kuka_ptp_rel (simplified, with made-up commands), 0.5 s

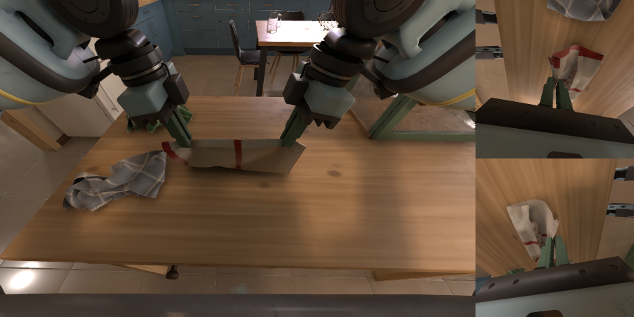R joints 127 33 -67 109 103 -101 -12, 461 -100 973, -1 21 -98, -100 -1 1, 6. L joints 127 35 -67 109 104 -101 -13, 464 110 972, -1 -20 -98, 100 0 -1, 8. Torso joints 295. Base. Head 0 50. Camera 225 0 1191, 64 0 -77, 0 -100 0

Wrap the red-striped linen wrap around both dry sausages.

R: PTP_REL {A1 1.35, A2 -3.23, A3 -1.04, A4 -12.06, A5 -2.02, A6 -1.55, A7 -8.68}
R: GRIP(7.0)
L: PTP_REL {A1 1.30, A2 -4.32, A3 -1.07, A4 -12.62, A5 -2.28, A6 -1.52, A7 -8.22}
L: GRIP(7.8)
SET_torso({t1 1.4})
